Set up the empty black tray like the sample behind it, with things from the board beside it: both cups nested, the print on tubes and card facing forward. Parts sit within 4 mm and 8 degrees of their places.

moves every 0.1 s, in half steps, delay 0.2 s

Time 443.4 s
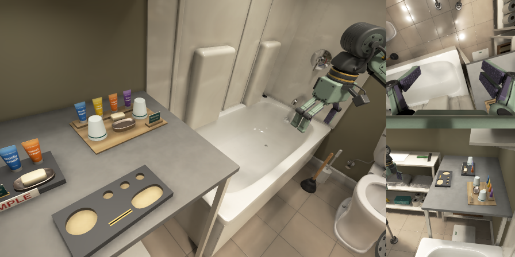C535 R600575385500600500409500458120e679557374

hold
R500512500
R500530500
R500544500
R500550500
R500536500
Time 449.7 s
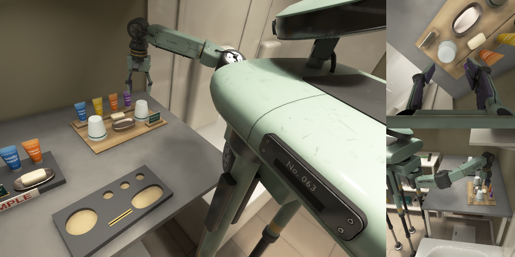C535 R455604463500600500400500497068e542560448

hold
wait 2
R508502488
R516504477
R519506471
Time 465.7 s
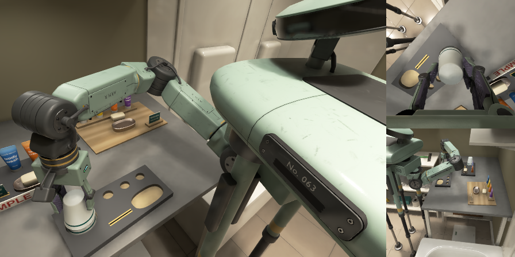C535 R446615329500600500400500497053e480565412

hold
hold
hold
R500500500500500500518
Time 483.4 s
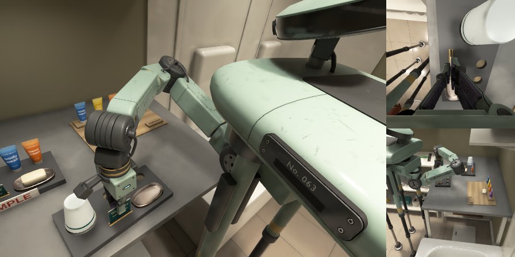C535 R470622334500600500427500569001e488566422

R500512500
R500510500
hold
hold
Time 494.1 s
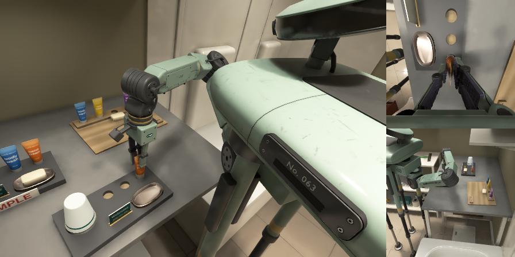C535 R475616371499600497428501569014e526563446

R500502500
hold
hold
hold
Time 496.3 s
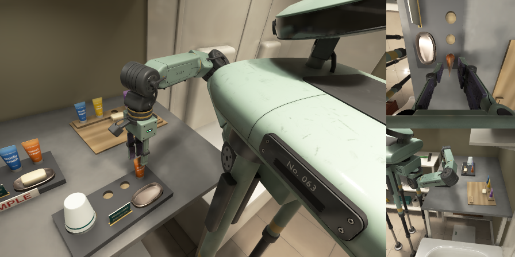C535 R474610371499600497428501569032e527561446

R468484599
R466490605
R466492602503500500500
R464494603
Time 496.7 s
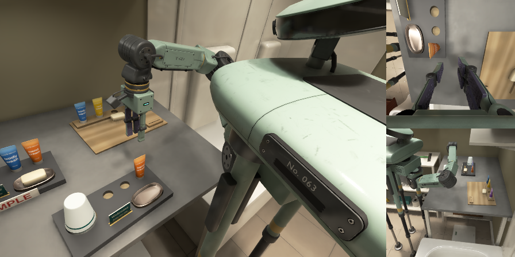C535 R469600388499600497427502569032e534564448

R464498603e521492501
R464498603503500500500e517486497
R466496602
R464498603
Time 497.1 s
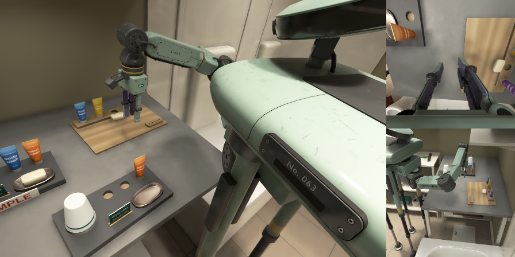C535 R461599410500600497427502569032e538566450

R464500606
R466500605504500501500
R464500603
R463502602
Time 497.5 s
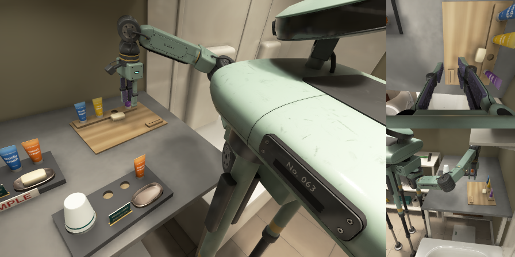C535 R453598433500600497427502569032e537567450

R464504603503500500500
R464506603
R467512595
R471522585
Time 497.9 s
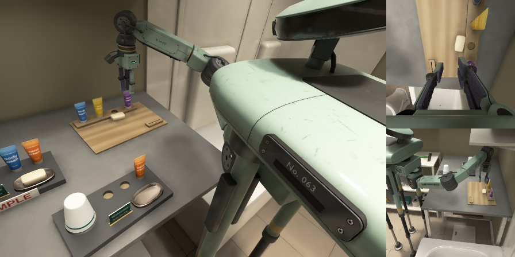C535 R445598455500600498428501569032e529568449

R478524559
R488516527
R495508506504498501500
hold
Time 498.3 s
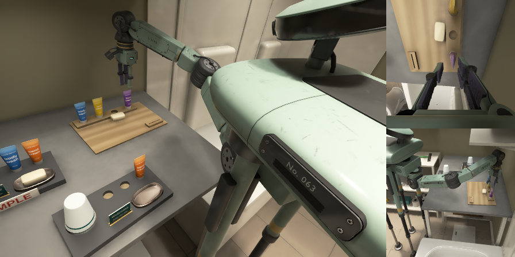C535 R439602473500600498428502569032e520570447

R500502500
hold
hold
R500518500
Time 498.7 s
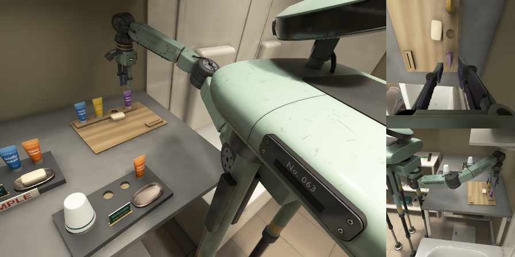C535 R438603474500600500427500568032e520570447

R500534500
R500544500
R500542500
R501540499
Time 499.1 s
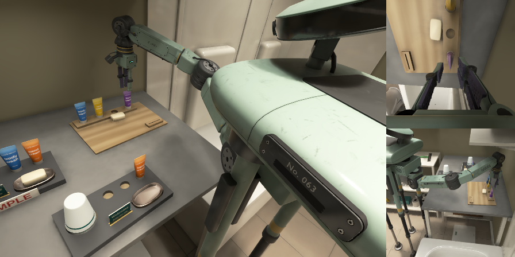C535 R438606474500600500427500568032e521572448

R500534500
R500524500501500499500
R500516500
hold
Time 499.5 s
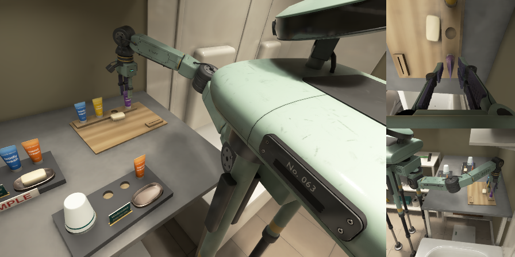C535 R439616474500600500427500568032e523577450

hold
hold
R500500500500500500478
hold
hold
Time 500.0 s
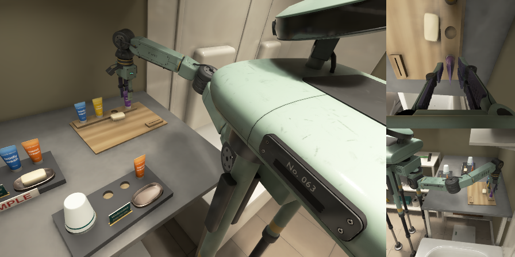C535 R439618474501600501427500568032e523577450

hold
hold
hold
hold
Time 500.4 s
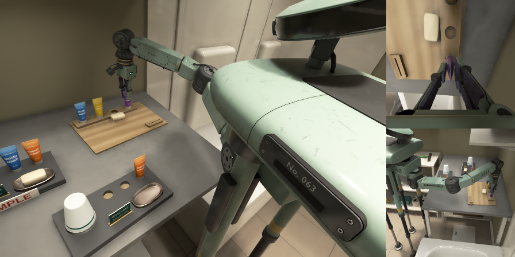C535 R439618474501600501427500568016e523577450

hold
R500486497
R501462490
R503452467
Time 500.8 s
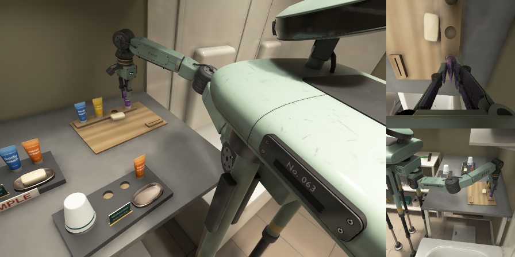C535 R439618473501600500427500568015e523577450

R509460432e524470498
R512472408e532462497
R513484400
R513490398497502500500
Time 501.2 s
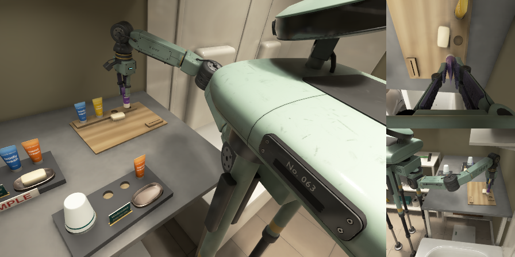C535 R440609463500600501427499568015e525572449

R512494396
R513494395
R512496396
R511498393
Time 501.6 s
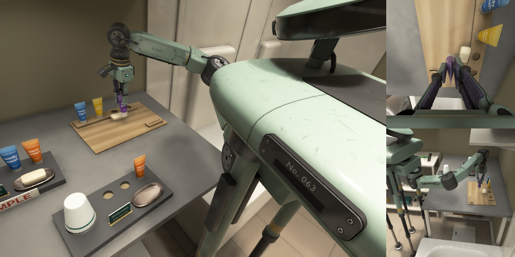C535 R443607440500600501427499569015e530567449

R513498395
R513500395e483498495
R513500392e473502494
R513500395
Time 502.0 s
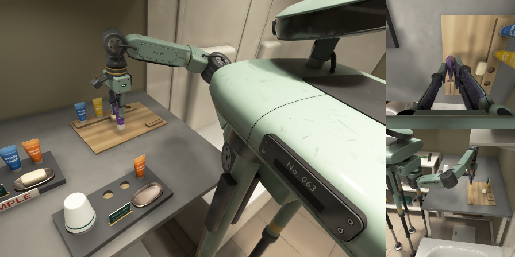C535 R446606418500600501428499569015e530564448

R512500396
R510502398
R513504395
R513504398
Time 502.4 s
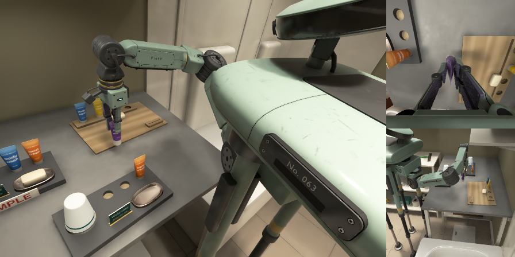C535 R449607394500600501428500569015e524563445

R513504395e445494471
R513506395499502499500e430516473
R512508396e425522469
R510514403e436508463
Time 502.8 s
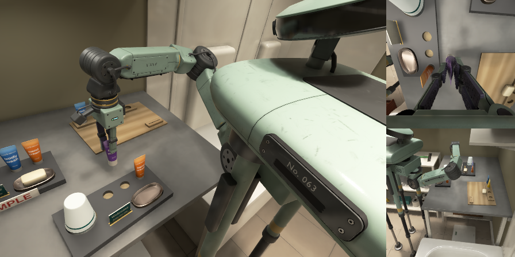C535 R453608372500600501428499569015e514559439

R510520419e452496464
R508520445
R503516473
hold
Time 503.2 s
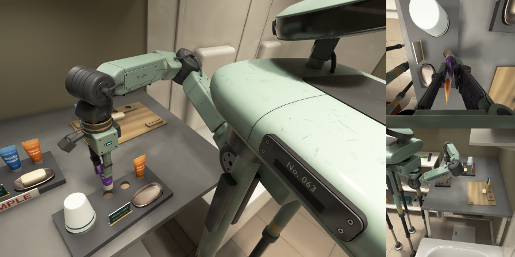C535 R455611352501600501428500570015e500561431

R499504501
hold
hold
hold
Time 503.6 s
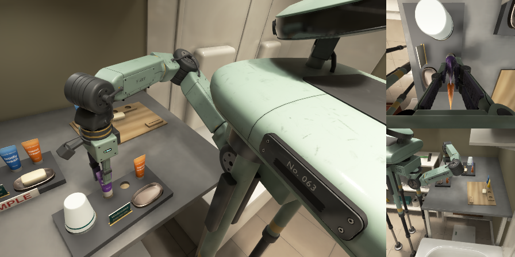C535 R456613350501600500428500570015e498561429

R500504503
R500510503
R500516503
R500520503
R500518500
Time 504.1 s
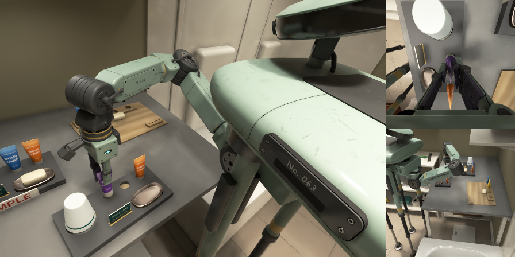C535 R456614351501600500428500570015e498561430

R500514500
hold
hold
hold
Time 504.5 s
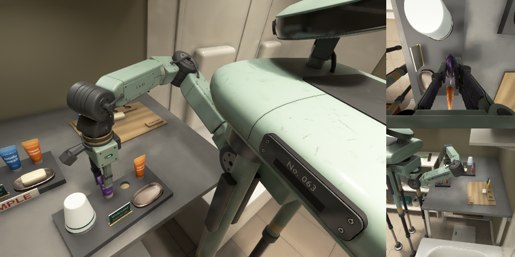C535 R456618351501600500428500570015e497563430

R500500500500500500517
hold
hold
hold
hold
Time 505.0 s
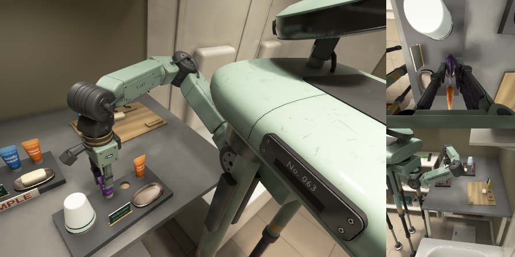C535 R456618351501600500428500570022e498563430

hold
R500486500
R500462500
R497440506
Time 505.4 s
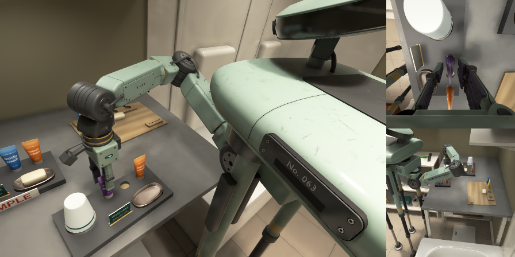C535 R456618351501600500428500570033e498563430

R489428517
R476436538
R460460564
R451482583
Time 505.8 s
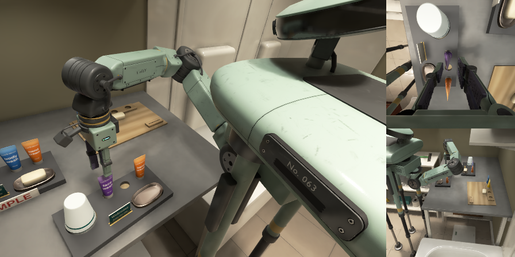C535 R454604354500600500428500570033e500559430

R448490588
R447492587
R449494584501502501500
R447496587
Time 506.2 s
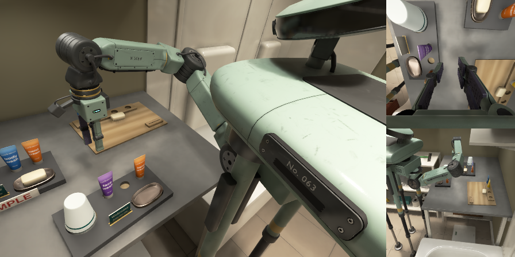C535 R443600371501600500428501570033e503560433

R448496586
R448498586
R448500586
R447498584
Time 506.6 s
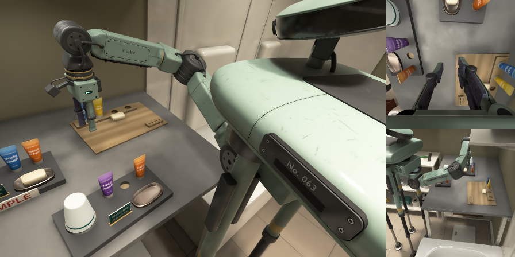C535 R431598390501600500429501570033e504563436

R447500584
R448500586500502503500
R448502586
R447504587
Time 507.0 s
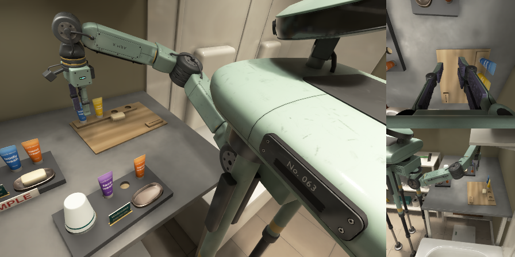C535 R421598406501600500429501570033e502565434

R445508586
R449512578
R459520565
R469522548
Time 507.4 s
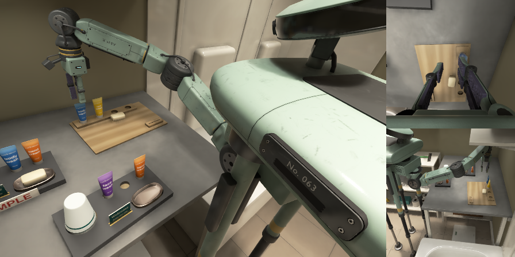C535 R408599428501600499430501571033e494567430

R484516520
R494508503
R499504499
hold
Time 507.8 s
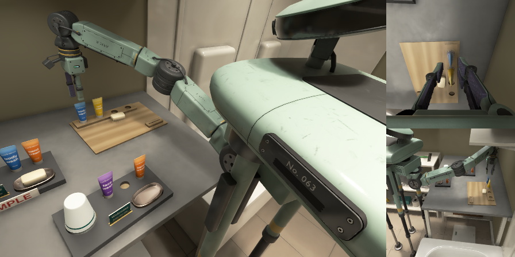C535 R403603436500600499429501571033e488569424

hold
hold
R500518497500498500500
R498536496501496499500
R499544499
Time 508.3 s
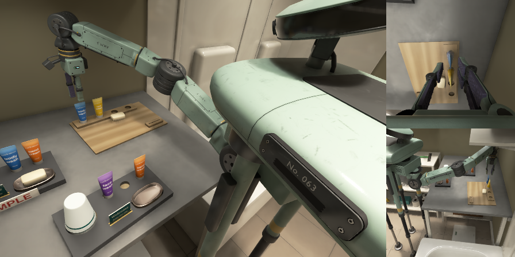C535 R403603436500600500429500571033e488569425

R499540499
R500538500
R500534500
R500526500
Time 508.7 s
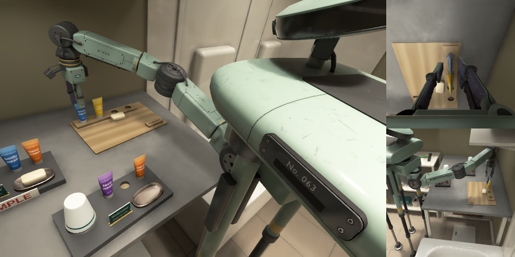C535 R402612435500600500428500570033e489573428

R500518500
hold
hold
hold
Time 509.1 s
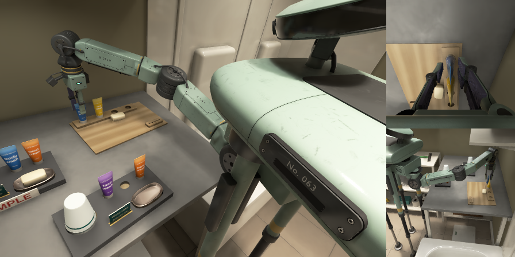C535 R402618435500600500428500570033e490576430

hold
R500500500500500500477
hold
hold
hold
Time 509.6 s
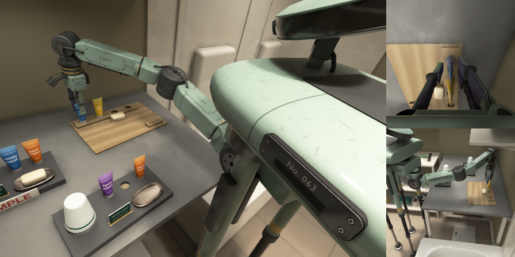C535 R402618435500600500428500570030e490576430

hold
hold
R501496499
R504478496
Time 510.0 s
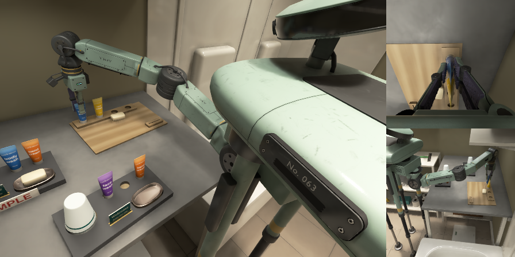C535 R402618435500600500428500570016e490576430

R511458488
R531458461
R551472436e547490535
R561484425
